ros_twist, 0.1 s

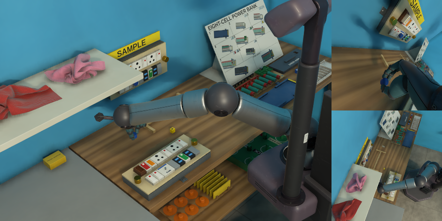R 510 422 74, 13 -9 -99, 78 -61 15, 16, tips 15 30 124, 24 61 125, 6 62 124, -10 41 57, -22 42 51. Base. Camera -785 955 1148, 73 -38 -57, -50 -87 -5

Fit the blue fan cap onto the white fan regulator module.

twist: {linear: {x: -0.277, y: -0.046, z: 0.023}, angular: {x: 0.32, y: 0.28, z: -0.67}}
gripper: {position: 0.002}
thumb: {thumb_x: 0.000, thumb_y: 0.000, thumb_z: 0.000}
index: {index_x: 0.000, index_y: 0.000, index_z: 0.000}
middle: {middle_x: 0.000, middle_y: 0.000, middle_z: 0.000}
ring: {ring_x: -0.009, ring_y: 0.015, ring_z: -0.012}
little: {little_x: 0.000, little_y: 0.000, little_z: 0.000}
cmd_vel: {linear: {x: 0.000, y: 0.000}, angular: {z: 0.00}}
